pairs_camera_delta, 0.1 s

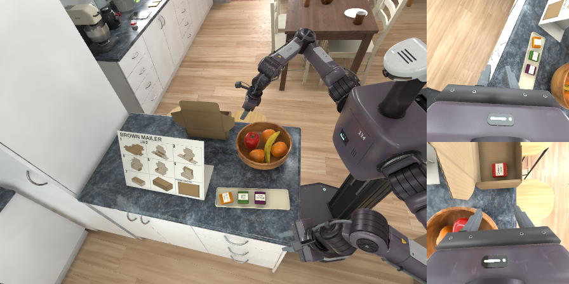R 156 -155 1144, -26 53 81, 20 -79 58, 72. L 235 328 730, -40 43 81, -13 -90 42, 30. Base. Camera 1885, -13 -61 -79

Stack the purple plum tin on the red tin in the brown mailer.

R: position x=+13 y=+28 z=-35 rotation rx=+0.2 ry=-1.2 rz=+0.4 | L: position x=+0 y=+0 z=+0 | base forward=+0 left=+0 turn_left=+0.0
